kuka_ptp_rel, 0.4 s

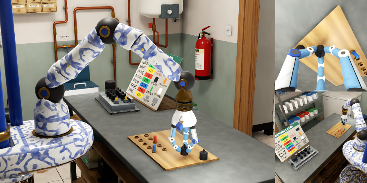R joints 37 41 -2 88 3 51 -150, 469 -326 47, 1 0 -100, -34 94 0, 23, tips 0 -22 146, 15 8 146, -17 10 146. Torso joints 540. Base. Camera -233 -1513 620, 39 89 -25, 91 -41 -2

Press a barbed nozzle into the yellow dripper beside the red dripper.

PTP_REL {A1 -8.00, A2 -7.77, A3 0.98, A4 10.41, A5 -0.97, A6 -2.72, A7 9.19}
GRIP(7.5)
SET_thumb({thumb_x 0.0, thumb_y 2.9, thumb_z -0.6})
SET_index({index_x -2.7, index_y -2.4, index_z -1.4})
SET_middle({middle_x 3.2, middle_y -1.4, middle_z -2.3})
